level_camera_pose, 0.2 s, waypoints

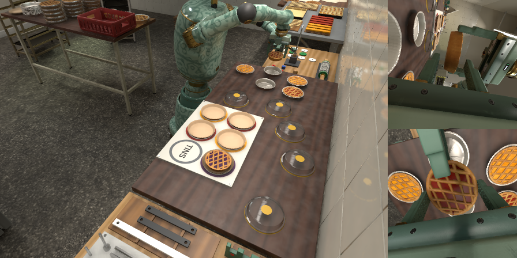R 498 639 1414, 1 100 2, 90 0 -44, 88. L 517 650 1460, -44 1 -90, -1 -100 0, 46. Base. Camera 790, 0 66 75, 100 0 0
R625660603501600502590500456088 L629663615456501410499400500046 B500500500

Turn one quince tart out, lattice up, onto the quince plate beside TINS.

R624660603501600501589499455086 L633662622456500410499400500046
